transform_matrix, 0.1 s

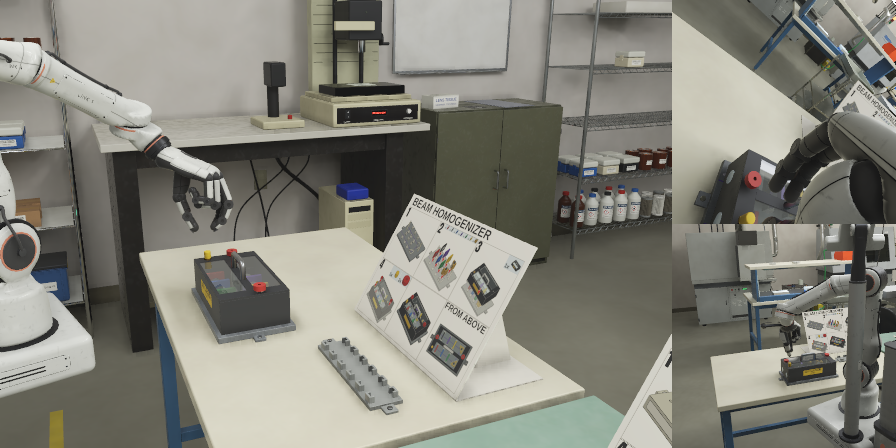R 514 64 184, -1 -15 -99, 87 -49 7, 27, tips 21 42 176, 33 91 178, 8 91 178, -14 57 94, -30 55 84. Camera -135 -1315 625, 58 76 -29, 80 -60 0
matrix: 0.497 0.868 -0.009 0.514 0.857 -0.493 -0.151 0.064 -0.135 0.067 -0.989 0.184; gripper: 0.027; thumb: 0.021 0.042 0.176; index: 0.033 0.091 0.178; middle: 0.008 0.091 0.178; ring: -0.014 0.057 0.094; little: -0.030 0.055 0.084

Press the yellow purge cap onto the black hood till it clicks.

matrix: 0.497 0.868 -0.014 0.513 0.856 -0.493 -0.152 0.064 -0.139 0.064 -0.988 0.212; thumb: 0.022 0.043 0.176; index: 0.033 0.090 0.178; middle: 0.009 0.091 0.178; ring: -0.014 0.057 0.093
